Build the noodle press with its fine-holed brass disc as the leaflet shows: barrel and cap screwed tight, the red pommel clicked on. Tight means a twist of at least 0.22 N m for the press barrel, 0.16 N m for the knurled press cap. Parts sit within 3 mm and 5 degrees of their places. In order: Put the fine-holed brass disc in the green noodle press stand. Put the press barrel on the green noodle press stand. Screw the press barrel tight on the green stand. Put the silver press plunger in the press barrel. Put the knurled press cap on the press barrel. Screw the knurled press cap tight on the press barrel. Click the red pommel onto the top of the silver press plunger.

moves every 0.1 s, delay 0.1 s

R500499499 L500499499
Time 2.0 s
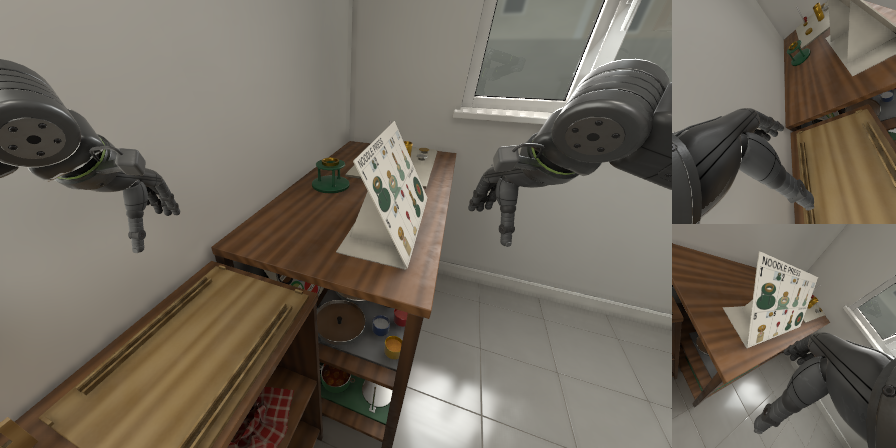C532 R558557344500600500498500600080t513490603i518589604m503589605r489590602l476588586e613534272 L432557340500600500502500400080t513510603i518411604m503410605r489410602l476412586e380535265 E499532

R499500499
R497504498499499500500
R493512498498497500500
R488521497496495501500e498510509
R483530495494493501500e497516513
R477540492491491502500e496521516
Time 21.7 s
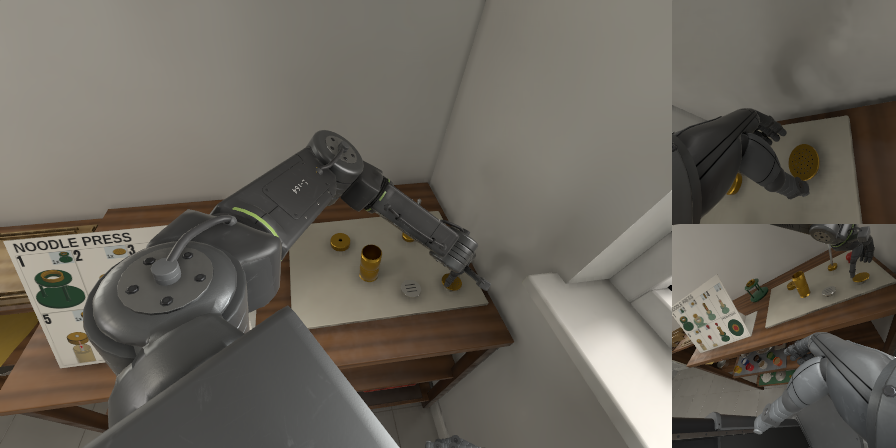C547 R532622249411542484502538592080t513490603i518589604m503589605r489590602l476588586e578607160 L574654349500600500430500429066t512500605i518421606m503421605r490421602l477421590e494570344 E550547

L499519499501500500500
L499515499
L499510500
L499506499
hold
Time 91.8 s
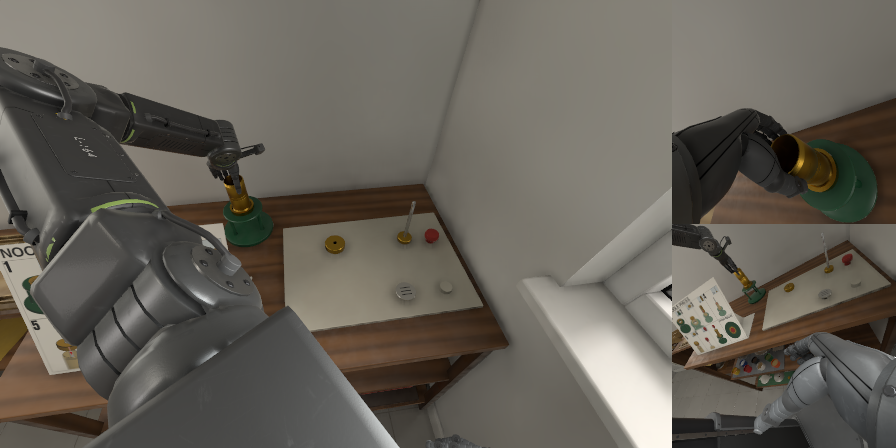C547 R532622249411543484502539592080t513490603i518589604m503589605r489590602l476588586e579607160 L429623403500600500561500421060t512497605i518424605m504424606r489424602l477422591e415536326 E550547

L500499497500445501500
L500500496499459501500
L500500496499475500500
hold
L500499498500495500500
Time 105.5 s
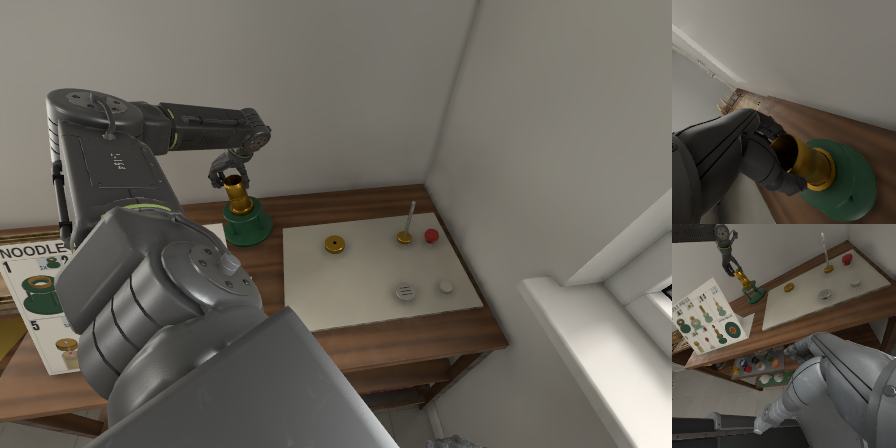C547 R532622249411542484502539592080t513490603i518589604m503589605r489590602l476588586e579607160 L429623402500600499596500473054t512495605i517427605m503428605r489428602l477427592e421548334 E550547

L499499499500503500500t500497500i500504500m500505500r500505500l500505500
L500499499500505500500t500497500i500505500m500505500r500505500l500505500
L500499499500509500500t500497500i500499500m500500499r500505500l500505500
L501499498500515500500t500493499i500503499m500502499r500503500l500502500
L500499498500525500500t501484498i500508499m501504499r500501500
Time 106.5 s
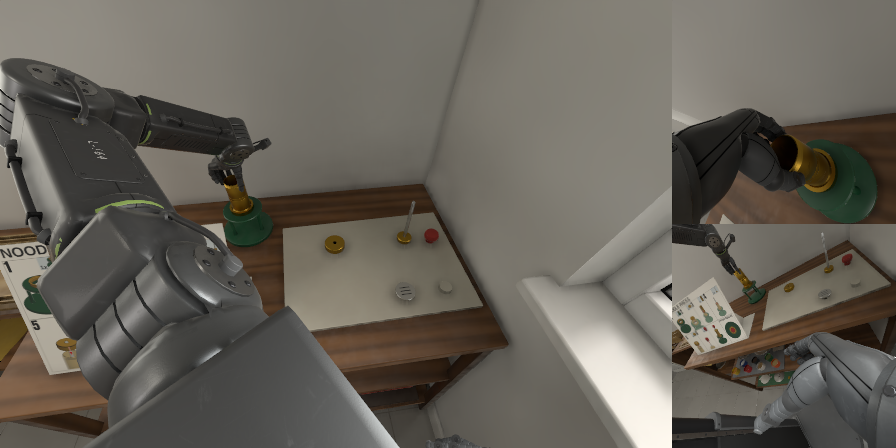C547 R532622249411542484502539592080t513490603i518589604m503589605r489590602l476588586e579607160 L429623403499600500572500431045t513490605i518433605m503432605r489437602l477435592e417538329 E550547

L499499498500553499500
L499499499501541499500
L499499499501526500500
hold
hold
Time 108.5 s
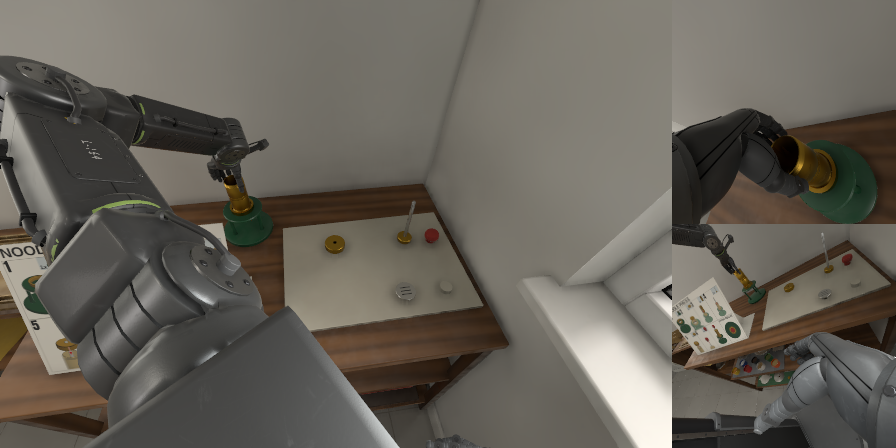C547 R532621249411543484502539592080t513490603i518589604m503589605r489590602l476588586e579607160 L429623403500600500567500426060t513498604i518425605m503424606r489425602l477423591e417540329 E550547

L501500497499467501500
hold
L500499497
L500499498500498500500
hold
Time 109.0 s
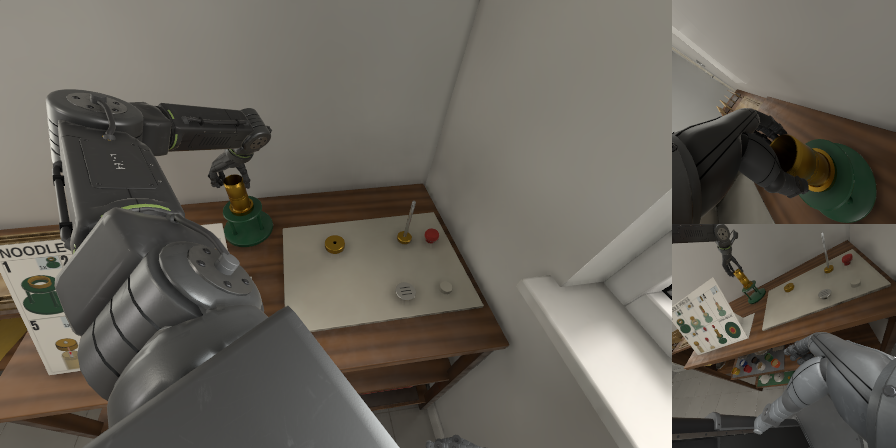C547 R532621249411542484502539592080t513490603i518589604m503589605r489590602l476588586e579607160 L429623403499600499596500473060t513498604i518425605m504424606r489424602l477423591e421549334 E550547

hold
L500499498t500495500i500505500m500505500r500505500l500508501
L499499498500501500500
Lt499495500i500505500m500505500r500505500l500506500
L499499498500502500500t499495500i500505500m500505500r500505500l500505500
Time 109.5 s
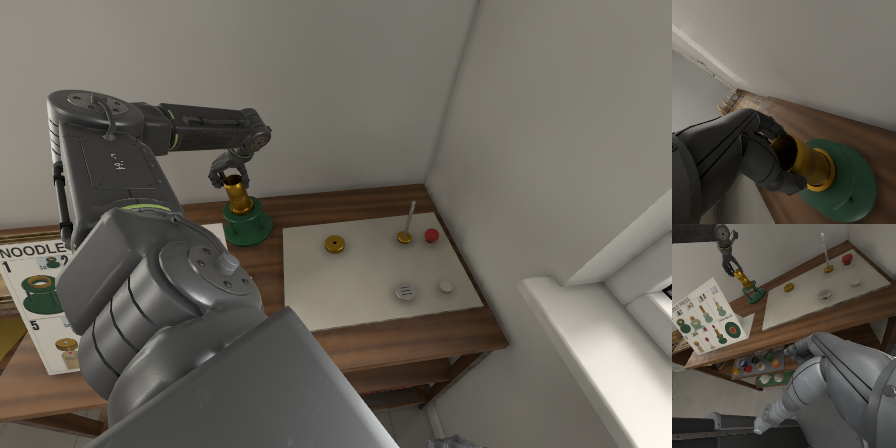C547 R532621249411542484502539592080t513490603i518589604m503589605r489590602l476588586e579607160 L429623403499600499596500473052t513494604i518429605m504429606r489428602l477430592e421549334 E550547

L500499498500503500500t500495500i500505500m500505500r500505500l500505500
L500499498500505500500t500501500i499500500m500506500r500505500l500505500
L500498498501509500500t500495500i500502500m500501499r500505500l500501500
L501499498501515500500t500486499i500507500m500503499
L501499499500525500500t501477497i500512499m500505499
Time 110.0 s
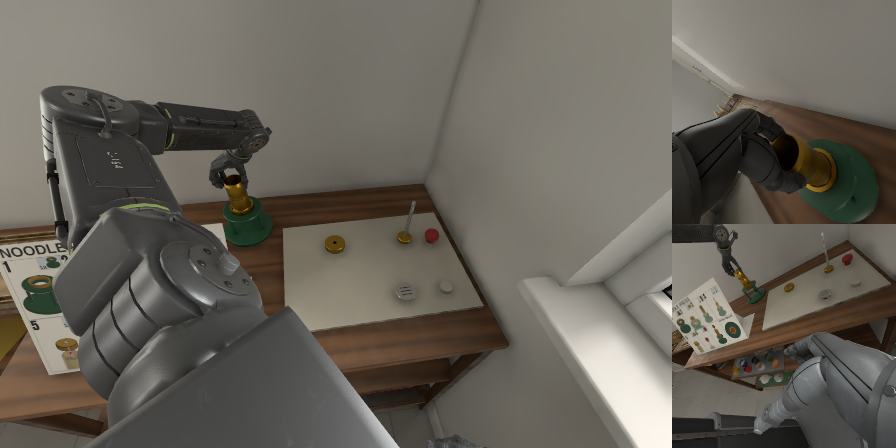C547 R532621249411542484502539592080t513490603i518589604m503589605r489590602l476588586e579607160 L429623402499600500594501466047t513492605i518431605m503432606r489436602l477436592e420547333 E550547

L500498499500536500500t501477496i500513498m500506498
L499499499500548500500t501476495i499514497m500508498r500502500l500502500
L499499499500557499500i499514498
L499498498500561499500
L499498498500561500500m501507499
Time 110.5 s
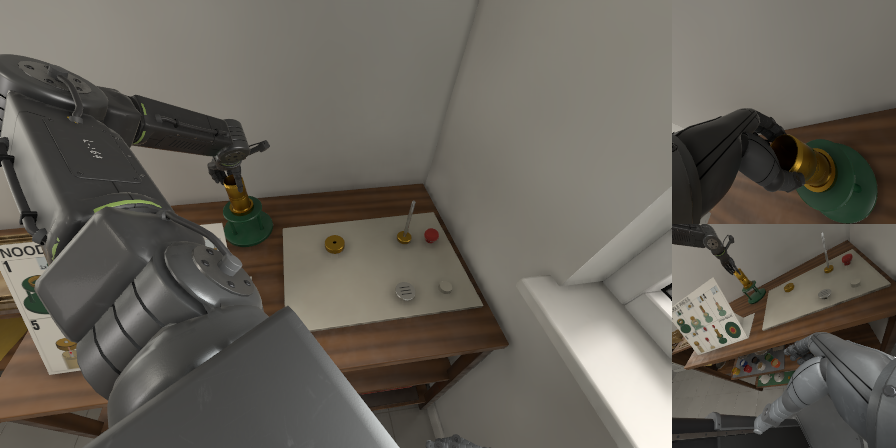C547 R532621249411542484502539592080t513490603i518589604m503589605r489590602l476588586e579607160 L429623403499600500566500425045t512490604i518433605m503433605r489438602l477437592e416538328 E550547

L499498498500553500500
L499498498501542500500
L499498499501526500500
hold
Lt499477496
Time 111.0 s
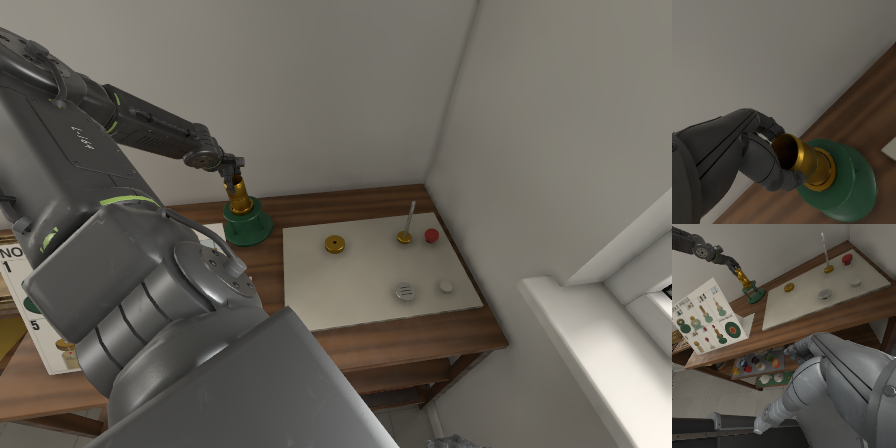C547 R532621249411542484502539592080t513490603i518589604m503589605r489590602l476588586e579607160 L429623402499600500502500400045t514490604i518432605m503433605r489439602l477437592e415530325 E550547

hold
hold
hold
Lt499488498i500507499m500504499
L499499499500498500500t500499500i500499500m500499500
L499499499500496500500t500501500r500499500l500499500
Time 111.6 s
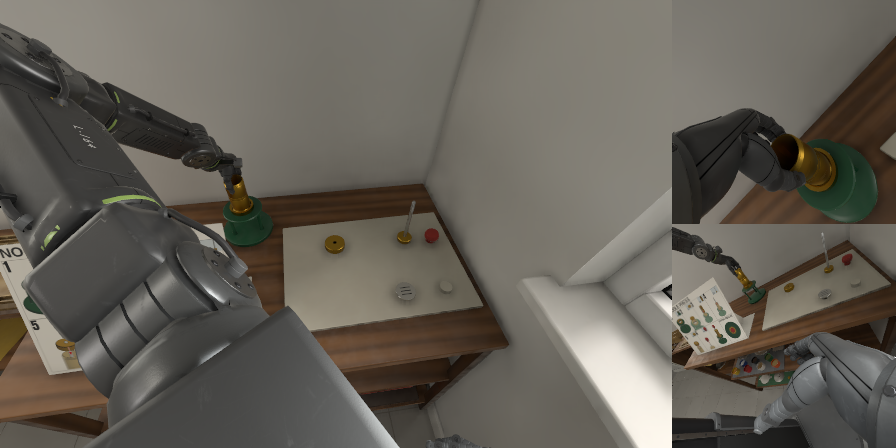C547 R532621249411542484502539592080t513490603i518589604m503589605r489590602l476588586e579607160 L429623402499600500500500400046t513491604i518432605m503433605r489439602l477437592e416530325 E550547

L499499499500492500500t500501500i500498500m500498500r500498500l500498500
L500499498500484500500t500501500i500498500m500497500r500497500l500497500
L500499499500473500500t500502500i500497500m500497500r500496500l500496500
L501498499501457500500t500507500i500493500m500493500r500488500l500488500
L501498500501443500500t499505500i500496500m500495500r500488500l500489499
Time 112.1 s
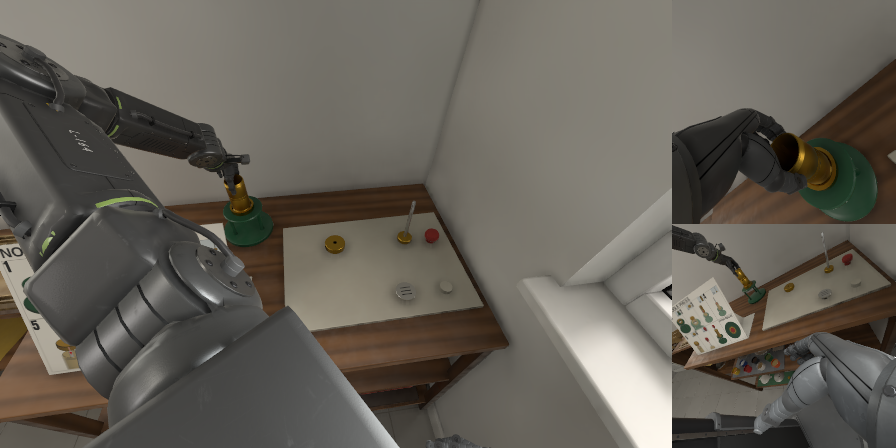C547 R532621249411542484502539592080t513490603i518589604m503589605r489590602l476588586e579607160 L429623402499600499521500402053t514494605i518428605m503429605r489435602l477433592e415532324 E550547

L501498499501433500500t499502500i500498500
L500498499501431501500l500498499
L501499498500438501500
L501499497499449501500
L501500496499467501500
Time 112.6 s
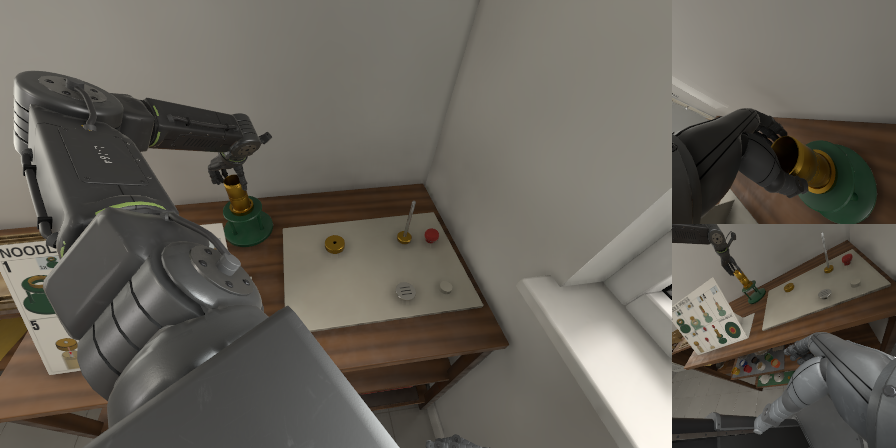C547 R532621249411543484502539592080t513490603i518589604m503589605r489590602l476588586e579607160 L429623403500600500585500447060t513497605i518425605m503425605r489424602l478426592e418543331 E550547

hold
L500499497500493500500
L500499498
hold
hold
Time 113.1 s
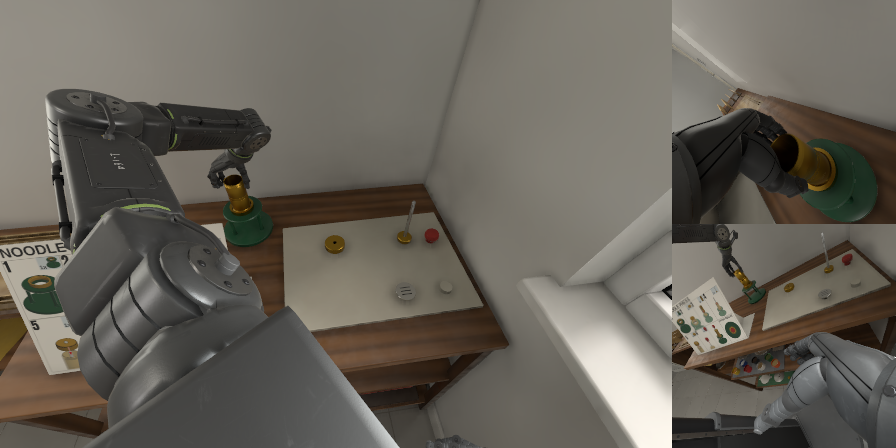C547 R532621249411542484502539592080t513490603i518589604m503589605r489590602l476588586e579607160 L429623402500600500597500474060t513497605i518425605m503425605r489424602l478426592e421548334 E550547

Lt500495500i500504500m500505500r500504500l499504500
L500499499500501500500l499504500
L500499499500502500500t500495500i500504500m500505500r500505500l499502499
Lt500496500i500505500m500505500r500505500
L500499499500503500500t500496500m500505500r500505500
L500499499500505500500t500501500i500505500m500502500r500505500l500503499
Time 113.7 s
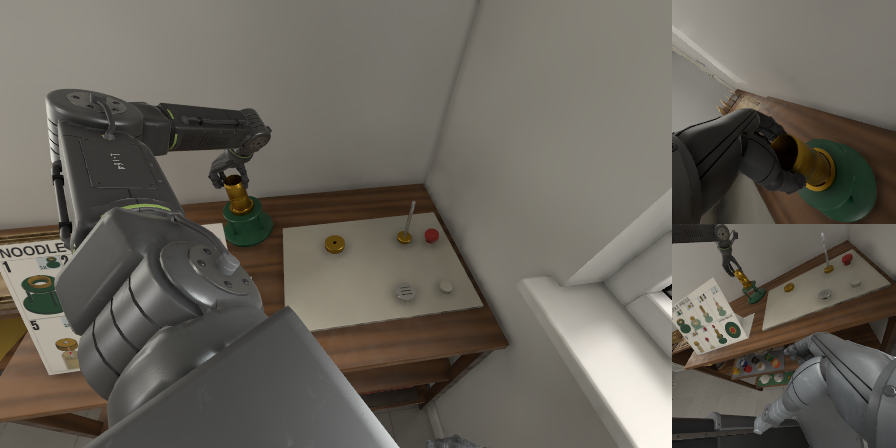C547 R532621249411542484502539592080t513490603i518589604m503589605r489590602l476588586e579607160 L429623402500600499596500473049t513492605i518430605m503431605r489430602l477431592e421548334 E550547

L500499498500509500500t500495500i500502500r500505500l500505500
L500499498501515500500t500485498i500506499m501503499
L500499498501525500500t501476497i499510499m501505499
L500498499500536500500t501477496i499511499m501506499
L499498499500548500500t501476495i500513498m500509498r500502500l500502500
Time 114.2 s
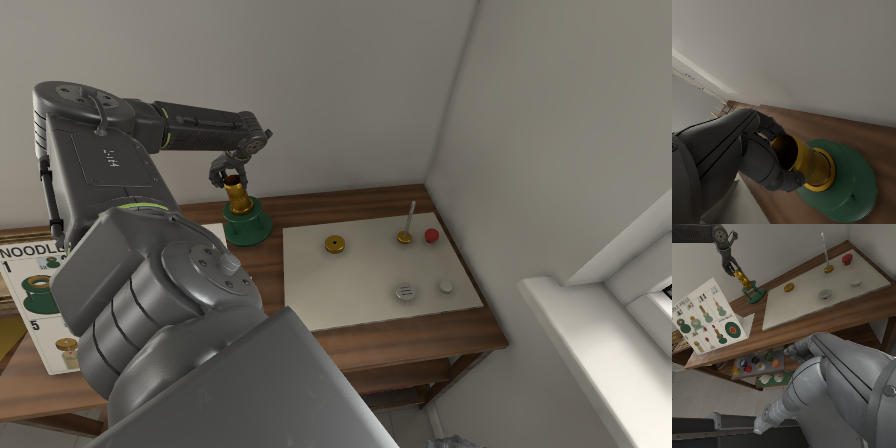C547 R532621249411542484502539592080t513490603i518589604m503589605r489590602l476588586e579607160 L429623402499600500592500461046t513490604i518431605m503432605r489436602l477434592e419545332 E550547

L499499499500557500500
L499499499500562500500e487473480
L499499498500562500500m501507499
L499498498500553499500
L499498499501541499500
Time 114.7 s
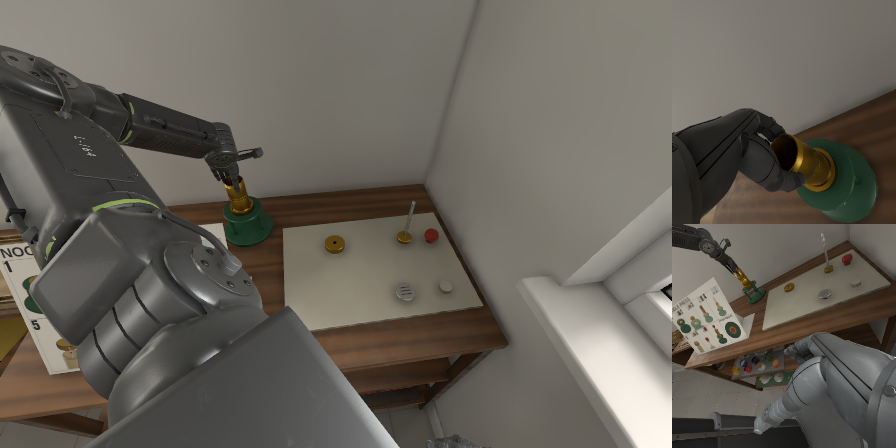C547 R532622249411542484502538592080t513490603i518589604m503589605r489590602l476588586e579607160 L429624403499600500544500410045t512490604i518433605m503433605r489438602l477436592e414534326 E550547

L499498500501526500500
hold
hold
hold
hold
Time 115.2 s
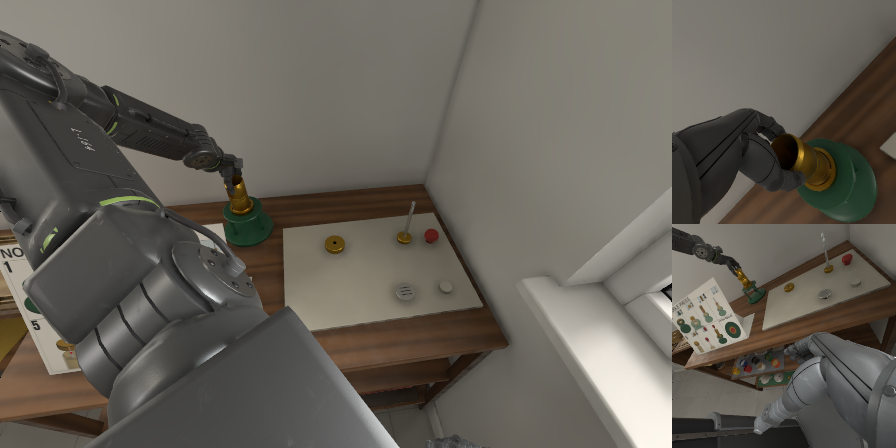C547 R532622249411542484502539592080t513490603i518589604m503589605r489590602l476588586e579607160 L429624402499600500500500400045t513490604i518432605m503432605r489438602l477436592e415531325 E550547

hold
L500499499
hold
hold
hold
hold
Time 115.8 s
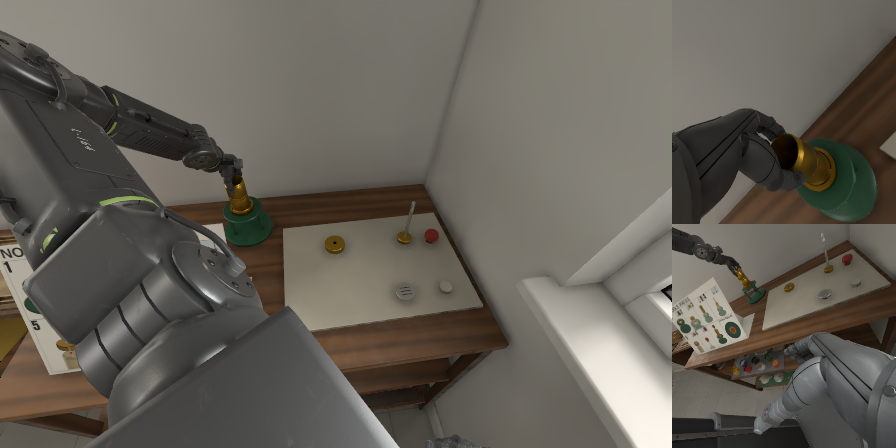C547 R532622249411542484502539592080t513490603i518589604m503589605r489590602l476588586e579607160 L429624402499600500500500400045t513490604i518432605m503432605r489438602l477436592e415531324 E550547

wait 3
Lt500483498i499509499m500506499
L499498500500499500500t500495500i500503500m500502500
L499498500500496500500t500501500i500499500m500499500r500499500l500499500
L499499499500492500500t500501500i500498500m500498500r500498500l500498500
L500499499500483500500t500501500i500498500m500497500r500497500l500497500
L500499499500473500500t500501500i500497500m500497500r500497500l500497500
L500499499501457500500t500505500i500494500m500494500r500492500l500492500
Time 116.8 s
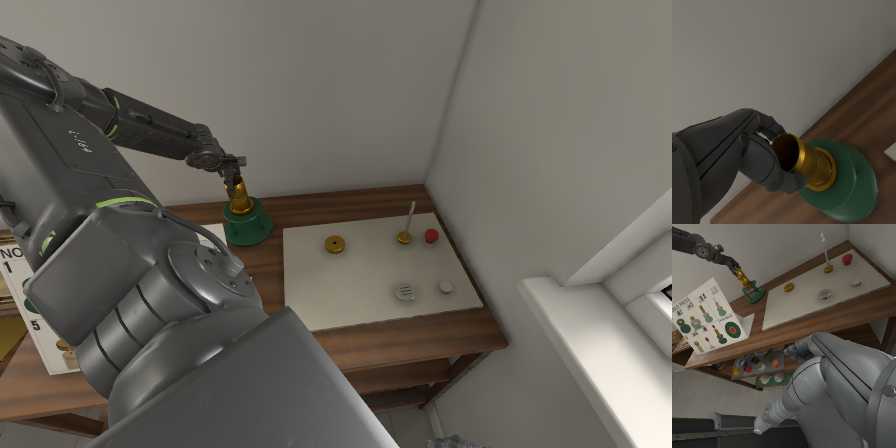C547 R532622249411542484502539592080t513490603i518589604m503589605r489590602l476588586e579607160 L429624402499600500511500401050t513493605i518430605m503430605r489436602l477434592e415532324 E550547

L501498500501443500500t500505500r500488500l500489499
L501498499501434500500t499503500r500491500
L501498499500431501500i499499500
L501499498500438501500
L501500497500449501500
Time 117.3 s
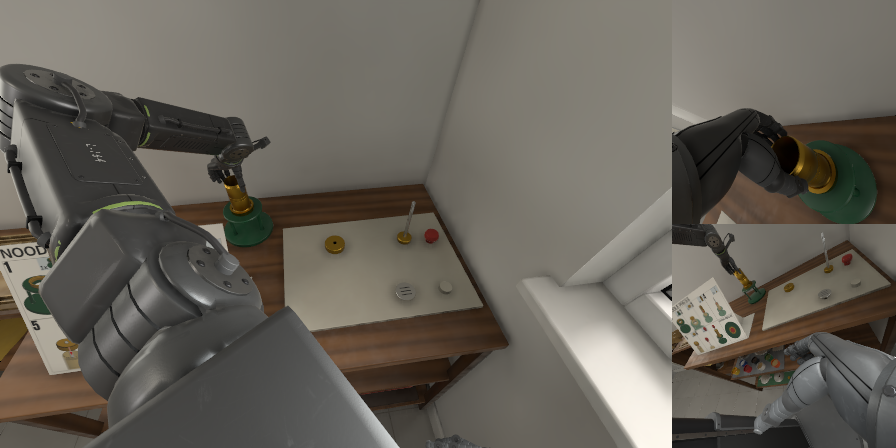C547 R532622249411543484502539592080t513490603i518589604m503589605r489590602l476588586e579607160 L429623403500600500580500440060t513498605i518424605m503425605r489424602l477423591e416540329 E550547

L501500496500467501500
hold
Lt500499500
hold
hold
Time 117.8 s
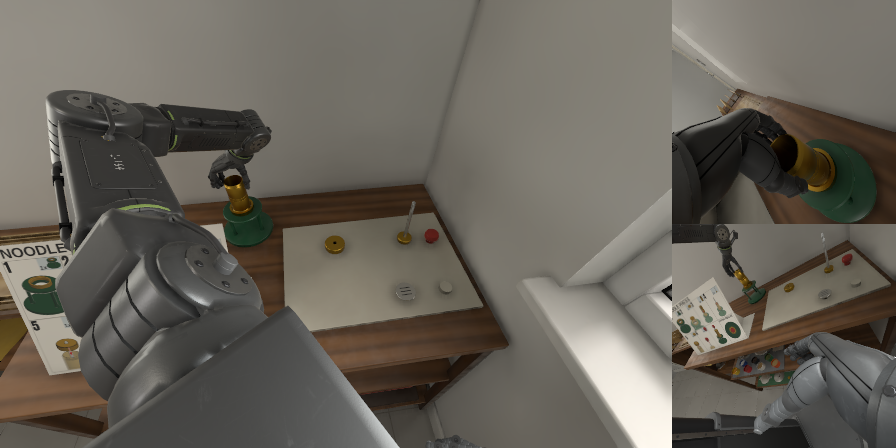C547 R532622249411542484502539592080t513490603i518589604m503589605r489590602l476588586e579607160 L429624402500600500596500473060t512498605i517424605m503425605r489424602l477423591e421549334 E550547

hold
Lt500495500i500506500m500505500r500504500l500508501
L499499499500501500500
Lt500495500i500505500m500505500r500504500l500507501
L499499499500502500500t500496500i500505500m500505500r500505500l500505500
L500499498500503500500t500496500i500505500m500505500l500505500
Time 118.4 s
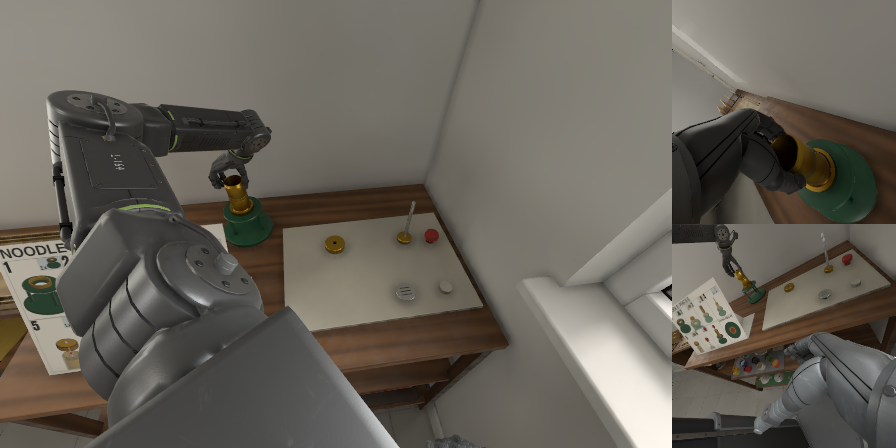C547 R532622249411542484502539592080t513490603i518589604m503589605r489590602l476588586e579607160 L429624403499600500596500473050t513493605i517430605m503429605r489428602l477431592e421549334 E550547

L500499498500505500500t500501500i500502500m500505500r500505500l500504500
L500499498500509500500t500492500i500503500m500502500r500506500l500501500
L501499498500515500500t501477497i500511499m500505499
L501499499500525500500t502464491i500518497m500508498
L500499499500536500500t502463489i500520496m501510497
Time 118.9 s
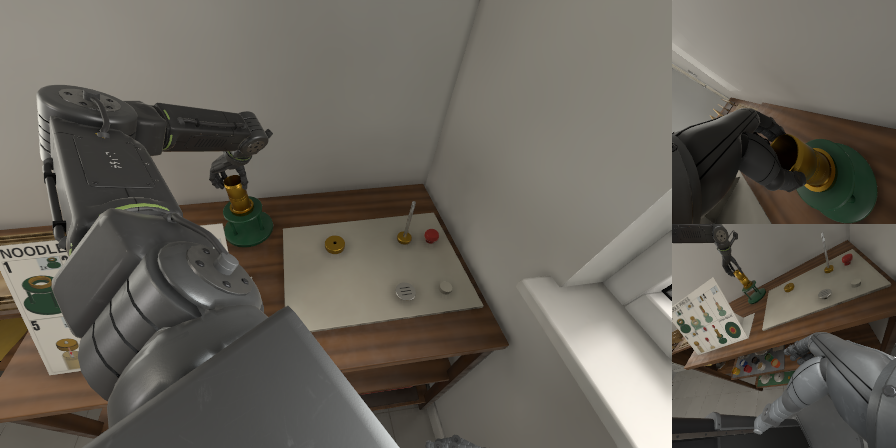C547 R532622249411542484502539592080t513490603i518589604m503589605r489590602l476588586e579607160 L429624402499600500592501461045t514490605i518432605m503432606r489437603l477435592e420547333 E550547

L499499499500548500500t502463488i499523495m501514496r500502500l500502500
L498499499500557500500r500503500l500503500
L499499499500562499500
L498499498500561499500t502462488m501513497
L498499498500553500500i500521495r500505499
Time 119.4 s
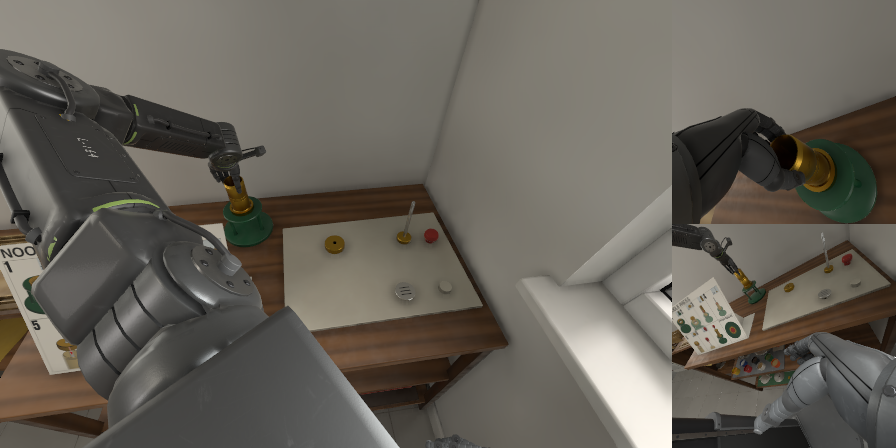C547 R532622249411542484502538592080t513490603i518589604m503589605r489590602l476588586e579607160 L429624403499600500544500410044t513490605i517433605m503433605r489439603l477438592e415537327 E550547

L498499499501541500500
L499498499501526500500r500503499e502492499
Lr501500500
hold
hold
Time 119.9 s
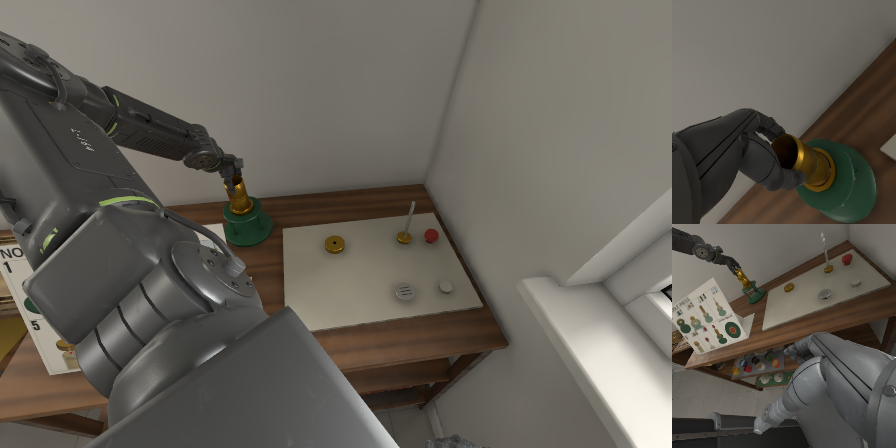C547 R532622249411542484502539592080t513490603i518589604m503589605r489590602l476588586e579607160 L429624402499600500500500400044t514490605i518433605m503433605r489440602l477438592e415531324 E550547

Lr500502499
hold
Lt499480497i499511499m500506499r500501500
Lt500499500i500500501m500501500r500500501
L499499499500499500500t500501500i500499500m500499500r500499500l500499500
L499499499t500501500i500499500m500498500r500498500l500498500
L499499499500497500500t500501500i500498500m500498500r500497500l500497500
L499499499500495500500t500502500i500497500m500497500r500496500l500496500
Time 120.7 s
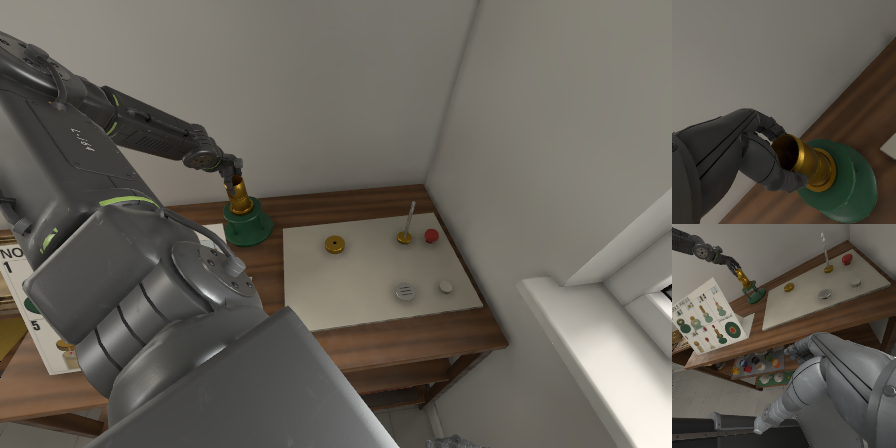C547 R532622249411542484502539592080t513490603i518589604m503589605r489590602l476588586e579607160 L429624403499600500500500400048t514492605i518431606m503432606r489439603l477438592e415531324 E550547

L500499498500488500500t499508499i500492500m500492500r500488500l500488500
L500499498500479500500t498507499r500487500
L500499499500465500500t498503500i500497500m500497500l501494499
L500498500501449500500t499499500r500496499l500497499
L501499500501438501500
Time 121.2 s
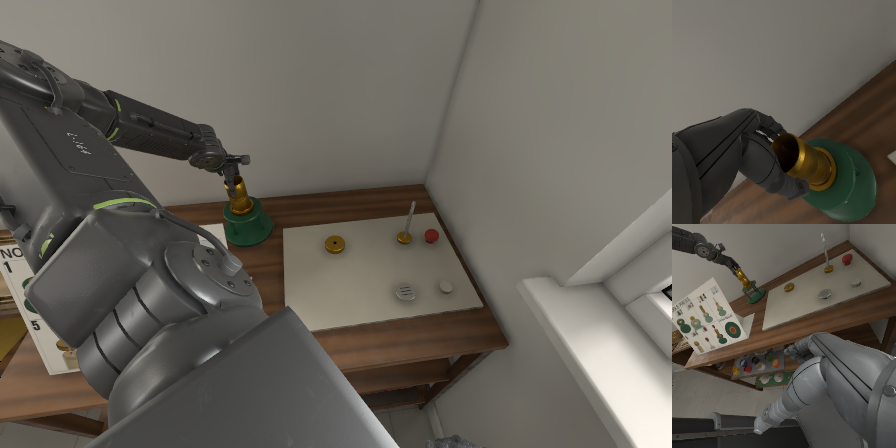C547 R532622249411542484502539592080t513490603i518589604m503589605r489590602l476588586e579607160 L429624402500600499522500402063t513500604i518424606m503424606r489425603l477425592e414533324 E550547

L501498499501431501500t500498500
L501498498500434501500
L501499497500443501500
L501499497499459501500
L501500497500476501500
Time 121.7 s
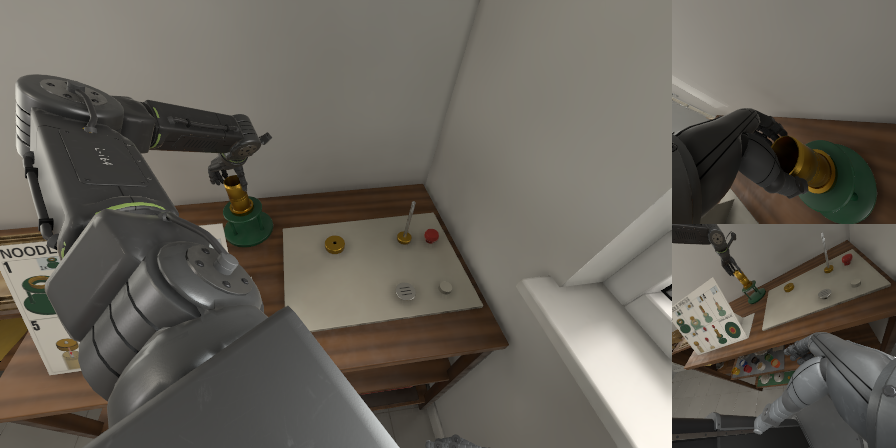C547 R532622249411543484502539592080t513490603i518589604m503589605r489590602l476588586e579607160 L429624403500600500585500447060t513497604i518424606m503424606r489424602l476422591e418545331 E550547

hold
L500499497500496500500
hold
hold
L500499499t500496500m500503499r500503500l501503501
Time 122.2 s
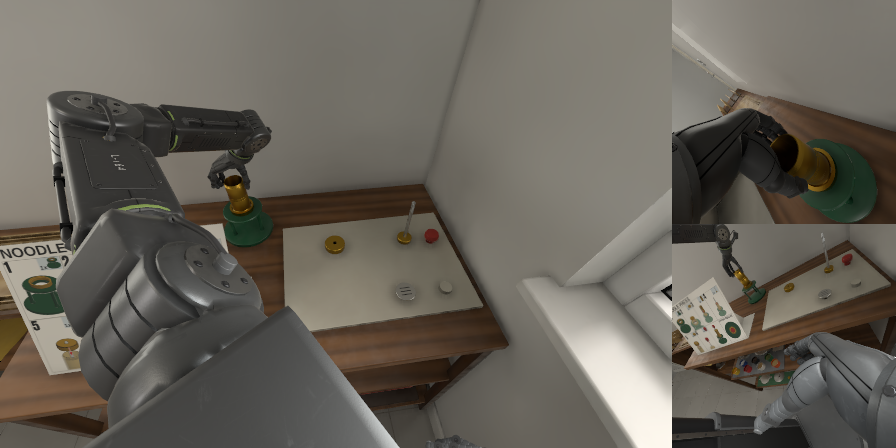C547 R532622249411542484502539592080t513490603i518589604m503589605r489590602l476588586e579607160 L429624402500600500596500474060t513497604i518424606m503424606r489424602l476422591e421549334 E550547

Lt500494500i500503499m500505499r500506500l501505501
L500499499500501500500m500505500
Lt500495500i500504499m500505500r500505500l500504500
Lt500495500i500506500m500505500r500505500l499504500
L500499498500501500500t499500500i500506500m500505500r500505500l500504500
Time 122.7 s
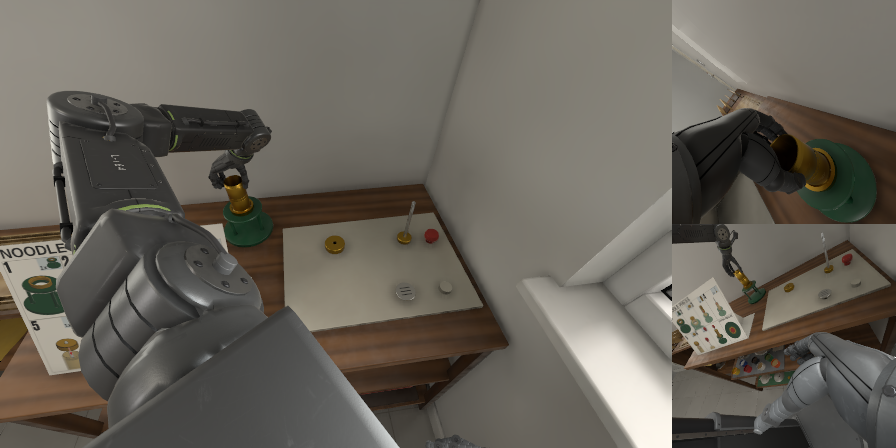C547 R532622249411542484502539592080t513490603i518589604m503589605r489590602l476588586e579607160 L429624402500600500596500473050t513492604i518428605m503430605r489430602l477428592e421549334 E550547

Lt500501500i500506500m500499500r500505500l500504500
L500499498500501500500t500493500i499503500m500501500l500503500
L500499498500501500500t501477497i499509500m500505499
L500499498500503500500t502464491i499516498m500510498
L500499499500509500500t503463488i499520496m500511497
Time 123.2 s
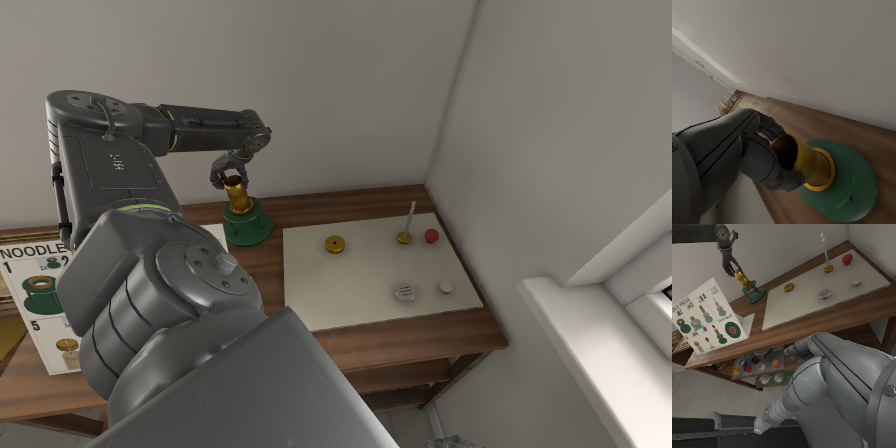C547 R532622249411542484502539592080t513490603i518589604m503589605r489590602l476588586e579607160 L429624402500600499596500472046t513490605i518431605m503431605r489436602l477434592e421549334 E550547

L499499499500516500500t503463488i499522495m500513497r500501500l500502500
L499499499501521500500t502464488i500523495r500502500
L498499499501524500500l500502500
L499499499500525500500
L499499499500526500500
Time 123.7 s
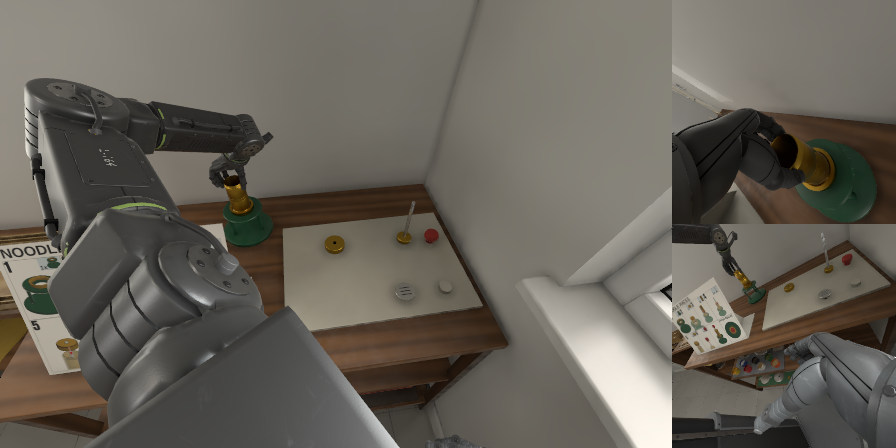C547 R532622249411542484502539592080t513490603i518589604m503589605r489590602l476588586e578607160 L429624403499600500586500450044t514488605i518432605m502431605r489437602l477436592e418545332 E550547

L499499499500526500500
L499499499500526500500
L499499500500526500500t498463488
L499499500500525500500
L499499500500521500500
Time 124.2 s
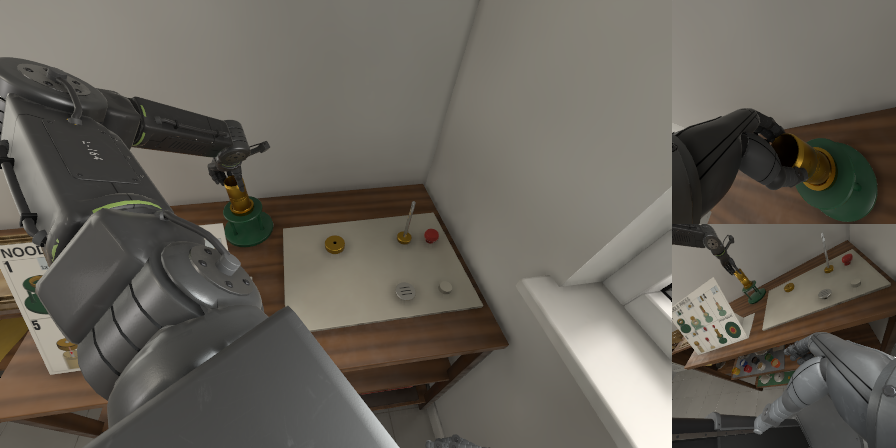C547 R532622249411542484502538592080t513490603i518589604m503589605r489590602l476588586e579607160 L429624403499600500566500425043t518488605i517432605m502433605r489438602l477436592e416539328 E550547

L499499500501516500500t494463488m502511498
L500500499500496500500t492463487
hold
Lt490463487m503510498
hold
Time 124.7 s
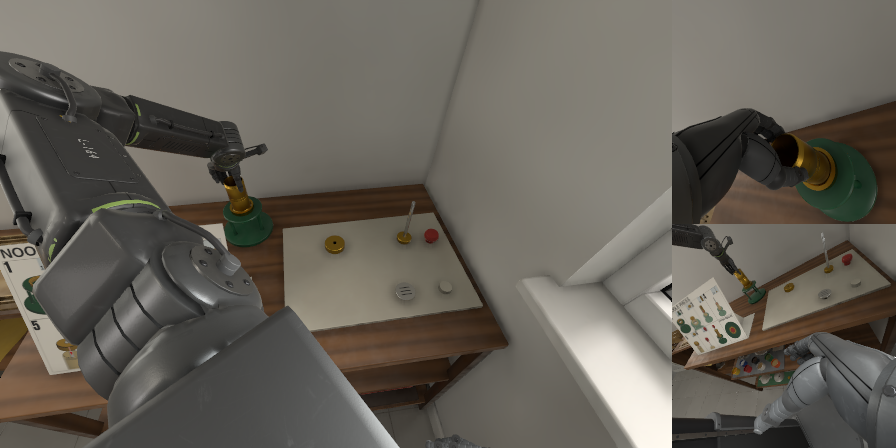C547 R532622249411542484502539592080t513490603i518589604m503589605r489590602l476588586e579607160 L429624402499600499559500420043t518488605i518432605m502433605r489438602l477436592e415537327 E550547

hold
Lt496477495i500513498m501507498
Lt499496500i500502500m500502500
Lt500501500i500499500m500499500r500499500l500499500
L500498499t499501500i500499500m500499500r500498500l500498500
L500493499500502500500t499501500i500498500m500498500r500497500l500497500
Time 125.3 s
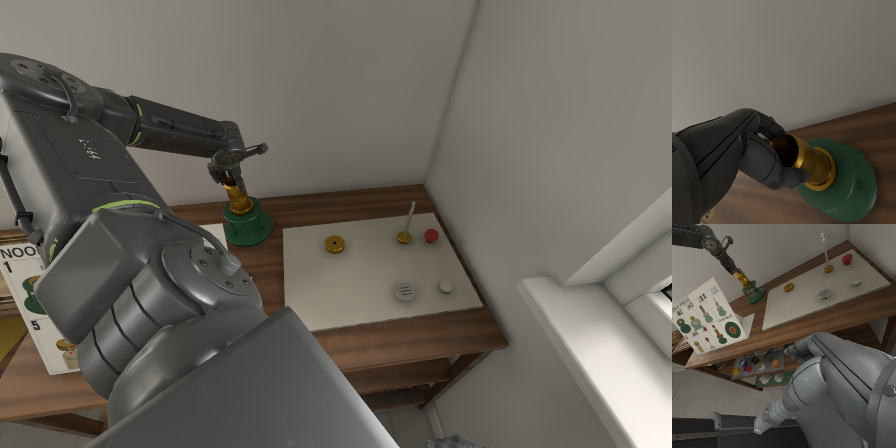C547 R532622249411542484502539592080t513490603i518589604m503589605r489590602l476588586e579607160 L429624402499600499560500420045t518490605i518431605m503432605r489438602l477436592e415538327 E550547

L500485499500503500500t499501500i500498500m500497500r500497500l500497500
L503473501500505500500t498508499i500493500m500493500r500490500l500491500
L508463503500506500500t496512499i500490500m500490500r500487500l500490499
L522462512500508500500t496508500i500493500m500494500l501493499
L538467520500510499500t497502500i500499500m501499500l500496498
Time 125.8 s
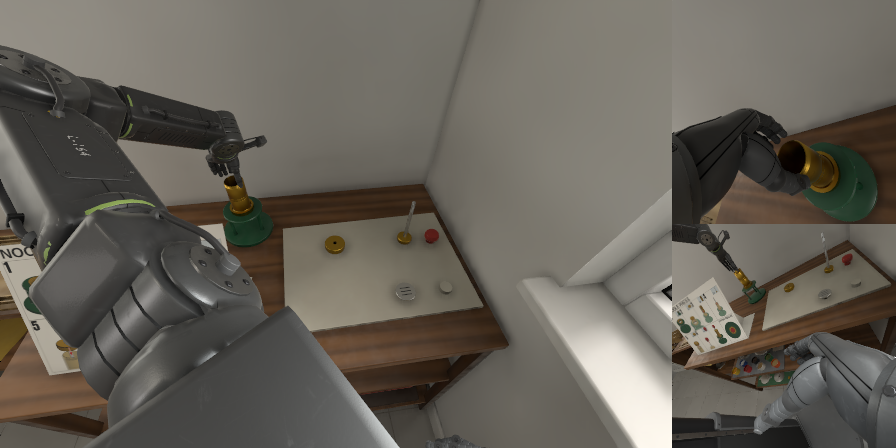C547 R532622249411542484502539592080t513490603i518589604m503589605r489590602l476588586e579607160 L430617403499600499556500417062t516498604i518423605m503424606r489427602l476425592e415534325 E550547

L552477526500511499500i500502500
L559486528501511500500t499498500
L563494526501511500500
L564498523501511500500
L566502519501511499500t500499500
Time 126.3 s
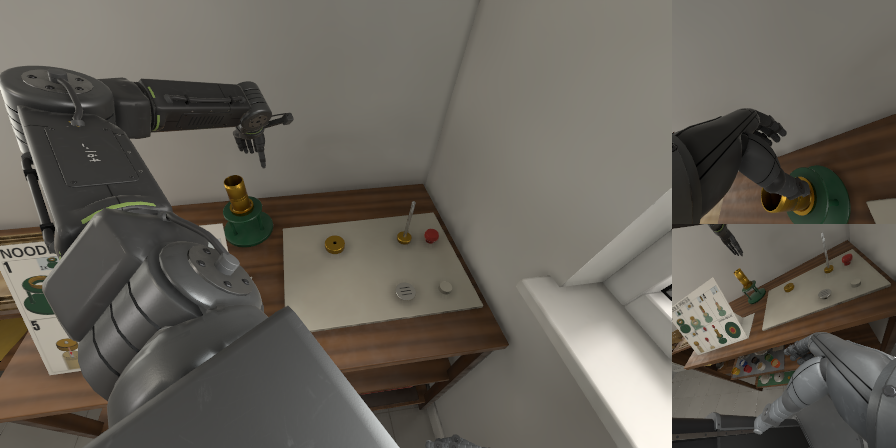C547 R532622249411543484502539592080t513490603i518589604m503589605r489590602l476588586e579607160 L450608413499600499544500410065t513500604i518422605m504423606r489422602l477424591e419543331 E550547

L567504516501511499500
L568505512501512499500
L569506508501512500500
L569506503501511500500
L570505499501511500500
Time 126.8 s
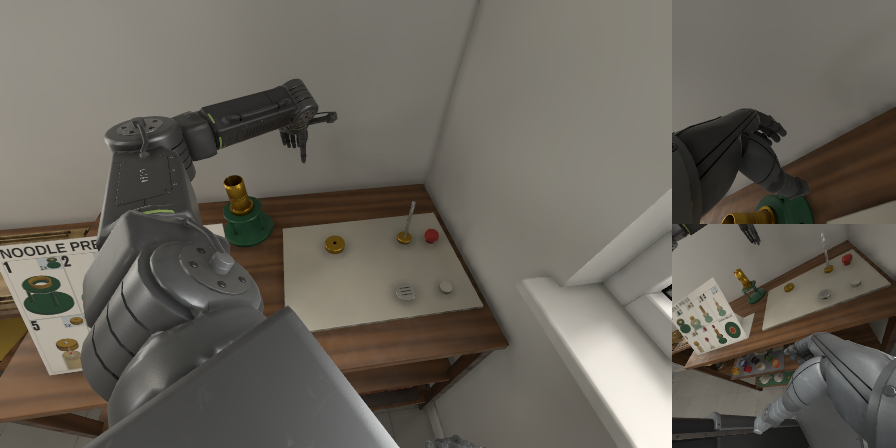C547 R532622249411543484502539592080t513490603i518589604m503589605r489590602l476588586e579607160 L477610420499600499529500404064t513499604i518422605m504423606r489422602l477424591e432562341 E550547

L570505493501511499500
L569505489501512499500e540518509
L567506483501512500500e538515507
L566506478500512500500e536510506
L565506473500511500500e533503506
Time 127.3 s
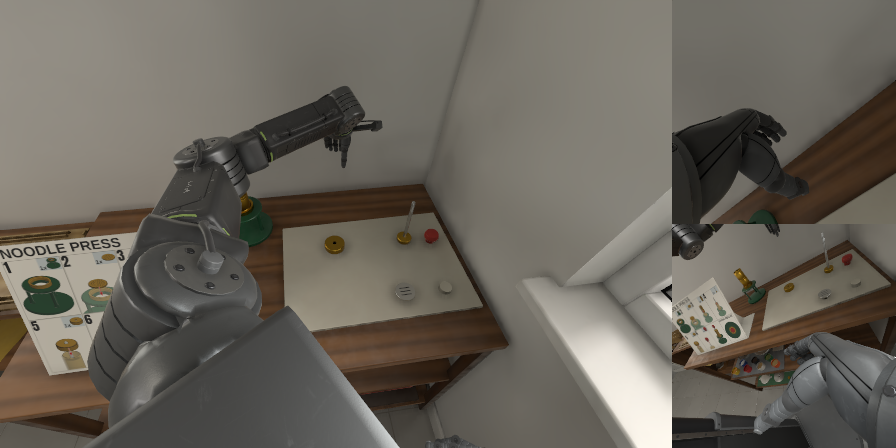C547 R532622249411543484502539592080t513490603i518589604m503589605r489590602l476588586e578607160 L505613418499600500513500401064t513499604i518422605m504423606r489422602l477424591e449572345 E550547

L563505469500511499500e530498506
L561505465500511499500e527494505
L558505462500512499500e527492505
L556507458500512499500e526492504
L552508456500511499500e526494503
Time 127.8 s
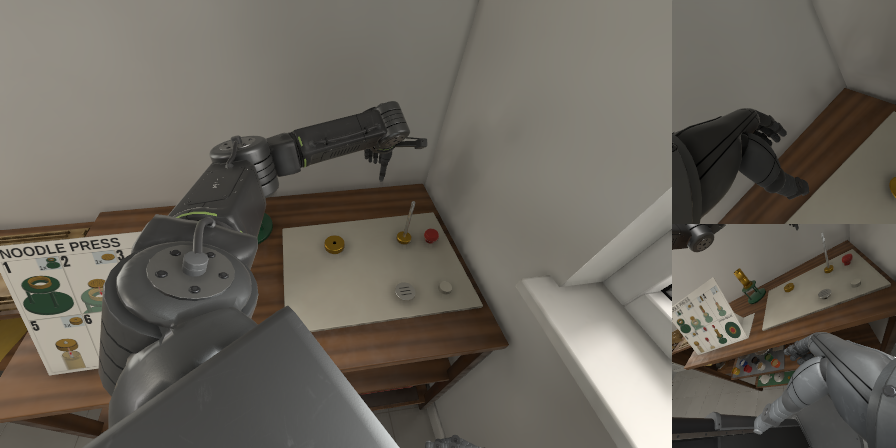C547 R532622249411542484502539592080t513490603i518589604m503589605r489590602l476588586e578607160 L530615406500600500497500400064t513499604i518422605m504423606r489422602l477424591e461571348 E550547

L544509459500510500500e524494502
L535510465500508500500e520496501
L524510475500506500500
L515509483500504499500
L507506491
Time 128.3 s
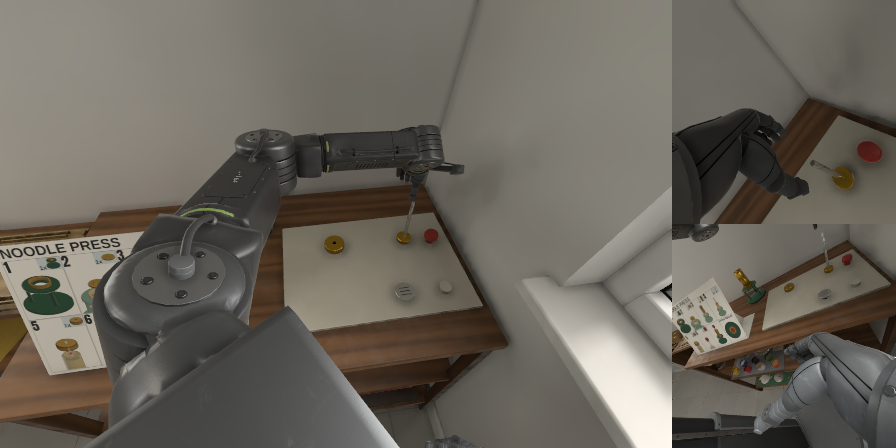C547 R532622249411542484502539592080t513490603i518589604m503589605r489590602l476588586e578607160 L548619391500600501484500401064t513499604i518422605m504423606r489422602l477424591e470569349 E550547

hold
L500501498500501500500
hold
hold
hold
hold
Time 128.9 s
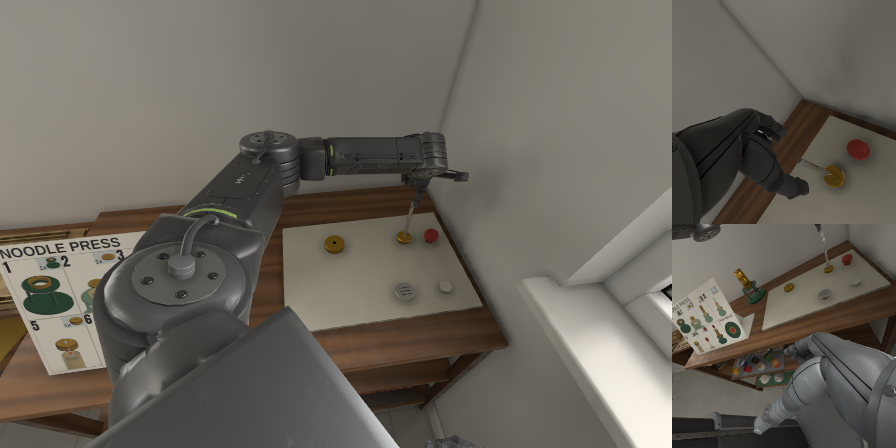C547 R532622249411542484502539592080t513490603i518589604m503589605r489590602l476588586e578607160 L550621389500600500482500402064t513499604i518422605m504423606r489422602l477424591e471570348 E550547

hold
hold
L499498499
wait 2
L499499499
Lt500503500i500497500m500498500r500506500l500498499
Lt500507500i501493500m501494500r501527492l501513502
Lt500510499i502493500m501490500r502541472l505536491
Lt500508499i502492499m501490500r502534459l505541469
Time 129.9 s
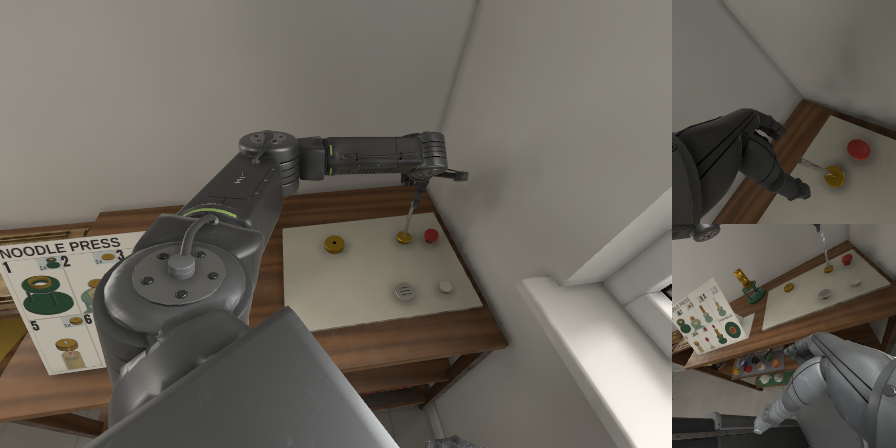C547 R532622249411542484502539592080t513490603i518589604m503589605r489590602l476588586e578607160 L549621389500600500482500402074t513504604i518417605m504419606r490442597l478434594e471570348 E550547

Lr501516467l502524459
Lr501503484l500505471
Ll500499487
Lr500500498l500500496
L500502499t500495501i500506501m501506499r500499497l500499497
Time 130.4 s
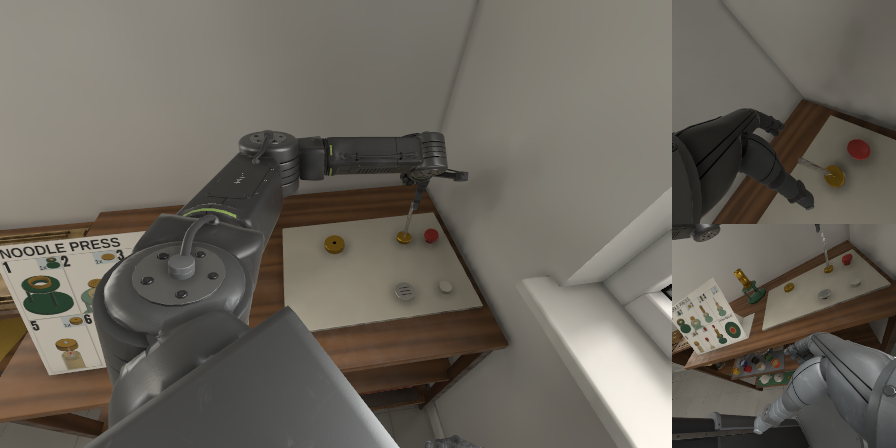C547 R532622249411542484502539592080t513490603i518589604m503589605r489590602l476588586e578607160 L549621389500600500482500402080t513510603i520410604m505410606r492467559l482468552e471570348 E550547

L500508498t500489501i500511501m501511499
L501515498t500488501i500514501m500511500
L500520498t500488500i500512500m500512500r500500499
L500520499t500489500i500511500m500512500
L499517499499500500500t500488500i500511500m500512500
